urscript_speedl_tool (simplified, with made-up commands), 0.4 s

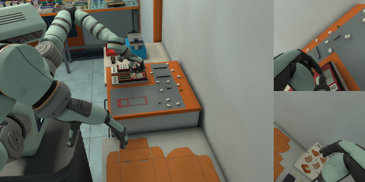R -92 358 318, 0 100 0, 100 0 3, 81, tips 13 -10 103, 18 89 104, 3 90 105. L -21 692 1080, 4 100 -8, -96 1 -28, 2, tips 14 -26 91, 16 -46 92, 5 -36 58. Base. Camera 1666, -2 60 80, 100 4 0

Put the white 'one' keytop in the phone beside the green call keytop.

right: speedl(in_tool([0.000, 0.000, 0.001, 0.00, 0.00, 0.00]), a=5)
right: rq_move(0)
right: set_thumb([0.000, 0.000, 0.000])
right: set_index([0.000, 0.000, 0.000])
right: set_middle([0.000, 0.000, 0.000])
left: speedl(in_tool([-0.085, 0.086, 0.027, -0.03, 0.01, 0.24]), a=5)
left: rq_move(254)
left: set_thumb([0.000, 0.000, 0.000])
left: set_index([0.000, 0.000, 0.000])
left: set_middle([0.000, 0.000, 0.000])
set_base([0.000, 0.000, 0.000])
